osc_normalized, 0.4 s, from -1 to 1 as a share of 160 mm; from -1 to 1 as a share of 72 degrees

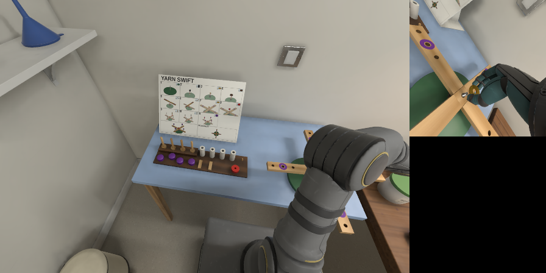R 414 -244 141, 0 0 -100, 96 29 0, 21, tips 13 23 104, 18 55 105, 3 56 105. Base. Camera 16 171 683, 64 11 -76, 17 -99 0

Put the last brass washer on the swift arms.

[-0.001, 0.007, -0.175, 0.000, 0.000, 0.000, 0.85, 0.000, 0.000, 0.000, 0.000, 0.000, 0.000, 0.000, 0.000, 0.000, 0.000, 0.000, 0.000]
